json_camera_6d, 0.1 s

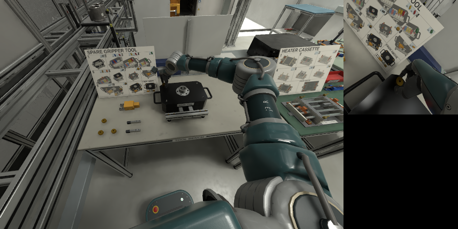R -48 -196 742, -1 61 79, -47 -70 54, 14, tips 15 27 125, 15 66 126, 6 45 69, -10 41 62, -21 40 55. Base. Head -17 52. Camera 1422, 0 -61 -79
{"arm": {"position": [-0.048, -0.196, 0.742], "rotation": [-0.884, 0.363, -0.295, -0.468, -0.703, 0.535], "gripper": 0.014, "thumb": [0.015, 0.027, 0.125], "index": [0.015, 0.066, 0.126], "middle": [0.006, 0.045, 0.069], "ring": [-0.010, 0.041, 0.062], "little": [-0.021, 0.040, 0.055]}, "base": [0.000, 0.000, 0.000], "head": [-0.295, 0.908]}

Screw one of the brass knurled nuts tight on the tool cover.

{"arm": {"position": [-0.048, -0.196, 0.742], "rotation": [-0.884, 0.363, -0.294, -0.467, -0.703, 0.536], "gripper": 0.017, "thumb": [0.008, 0.025, 0.125], "index": [0.022, 0.068, 0.126], "middle": [0.006, 0.044, 0.068], "ring": [-0.010, 0.041, 0.062], "little": [-0.022, 0.040, 0.054]}, "base": [0.000, 0.000, 0.000], "head": [-0.294, 0.908]}
